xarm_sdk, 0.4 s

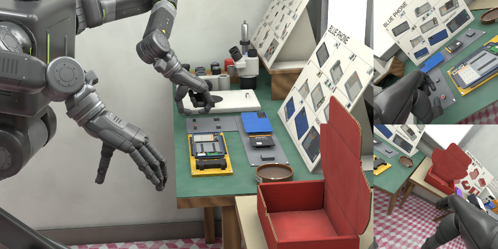R 375 -391 868, 0 0 -100, 100 0 0, 96, tips 15 -12 123, 21 106 124, 4 106 125, -13 107 122, -28 104 102. L 412 174 792, 0 0 -100, -98 -19 0, 8, tips 18 -31 106, 18 -63 108, 6 -43 74, -10 -40 66, -21 -39 60. Base. Camera 649 -1332 1329, -16 92 -35, 99 15 -5
right.set_servo_cartesian([374.8, -390.8, 868.1, 180.0, 0.2, 90.0])
right.set_gripper_position(850)
right.move_thumb(15.0, -12.0, 123.1)
right.move_index(21.1, 105.6, 124.2)
right.move_middle(4.0, 106.3, 125.3)
right.move_ring(-12.5, 106.7, 121.6)
right.move_little(-28.1, 104.4, 102.2)
left.set_servo_cartesian([412.0, 174.2, 791.8, -179.9, -0.3, -79.2])
left.set_gripper_position(68)
left.move_thumb(17.7, -30.6, 106.4)
left.move_index(17.8, -63.2, 108.0)
left.move_middle(6.3, -43.4, 73.8)
left.move_ring(-9.5, -40.1, 65.7)
left.move_little(-21.2, -38.8, 59.5)
base.move(0.0, 0.0, 0.0)

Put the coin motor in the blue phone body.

right.set_servo_cartesian([374.9, -390.9, 868.0, 180.0, 0.1, 90.0])
left.set_servo_cartesian([411.3, 176.9, 788.9, -180.0, -0.2, -79.3])
left.set_gripper_position(69)
left.move_thumb(17.4, -30.6, 106.6)
left.move_index(17.4, -63.1, 108.2)
left.move_middle(6.4, -43.4, 73.1)
left.move_ring(-9.5, -40.0, 65.4)
left.move_little(-21.0, -38.9, 59.7)
base.move(0.1, -0.2, 0.0)
